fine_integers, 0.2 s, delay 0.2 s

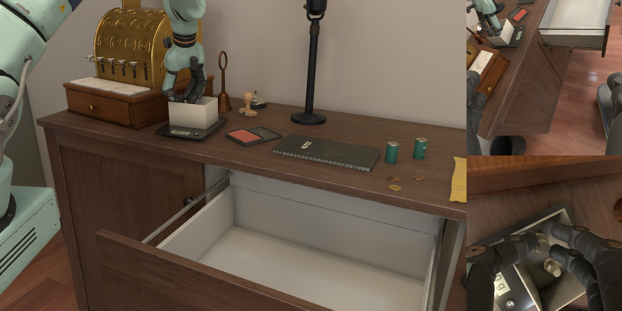R 747 -339 339, 35 13 -93, 71 -69 17, 14, tips 0 -19 177, 15 17 178, -15 17 178. L 423 77 539, 21 -73 -65, -95 -1 -30, 152, tips 0 92 177, 15 -91 178, -15 -91 178. Camera -372 -611 645, 91 11 -39, 12 -99 0
74663,-33872,33866,28030,12384,5945,1381,0,-1927,17658,1517,1704,17770,-1517,1704,17775,42252,7664,53930,17019,-19182,10727,15230,0,9206,17655,1517,-9065,17799,-1517,-9065,17799

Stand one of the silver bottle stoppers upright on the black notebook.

74674,-33877,33879,28031,12381,5951,538,0,-1533,17663,1517,1304,17770,-1517,1526,17783,42241,7654,53940,17018,-19182,10726,15230,0,9206,17655,1517,-9065,17799,-1517,-9065,17799
